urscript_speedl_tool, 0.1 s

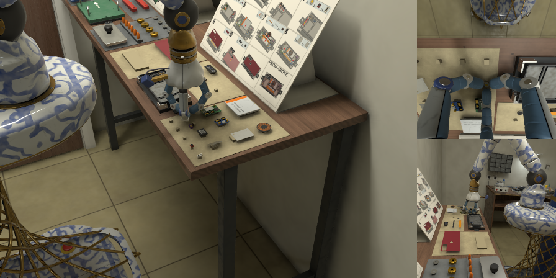R -61 625 938, 0 100 -1, 6 1 100, 12, tips 0 -14 133, 12 7 132, -12 7 133. Base. Camera 1436, -1 60 80, 100 2 0

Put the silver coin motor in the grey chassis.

speedl(in_tool([0.000, 0.000, 0.000, 0.00, 0.00, 0.00]), a=5)
rq_move(239)
set_thumb([0.000, 0.032, -0.001])
set_index([-0.021, -0.009, -0.006])
set_middle([0.022, -0.022, -0.002])
set_base([0.000, 0.000, 0.00])
